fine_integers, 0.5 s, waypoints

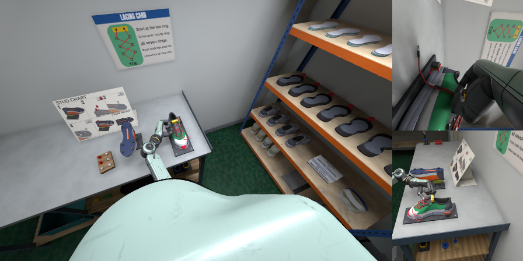R 654 -157 103, 14 -86 -49, 96 -2 29, 0, tips 22 47 128, 25 62 131, 8 52 87, -13 49 77. Base. Camera 94 -35 822, 51 -28 -81, -48 -88 0
65426,-15747,10306,16581,13710,-6393,0,2225,4684,12839,2515,6204,13080,790,5243,8695,-1337,4890,7697,0,0,0

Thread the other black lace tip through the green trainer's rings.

66183,-13863,10575,18270,14440,-4018,0,2330,5494,12467,2682,5306,12511,792,5247,7923,-1335,4993,7085,-5,0,-1
